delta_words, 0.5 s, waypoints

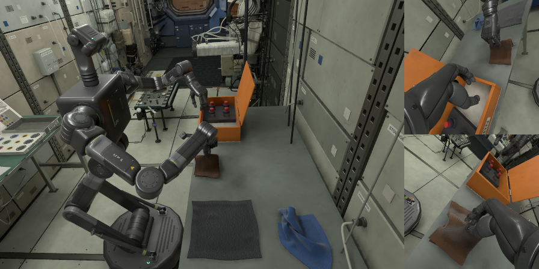R -29 712 913, 0 100 0, 6 0 100, 3, tips 14 34 125, 25 52 126, 4 52 125, -10 43 56, -22 42 51. L -62 586 1175, 0 100 0, -72 0 69, 36, tips 15 -22 124, 24 -72 125, 6 -72 125, -10 -40 66, -21 -39 60. Base. Camera 797, -4 55 84, 100 7 0

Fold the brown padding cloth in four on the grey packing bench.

R right 6 up 49 away 1 cw 4 close 3t503527489i496487495m500490495r500500499l500500500 L open 1t500500500i500500500m500500500r500500500l500500500 B500500500
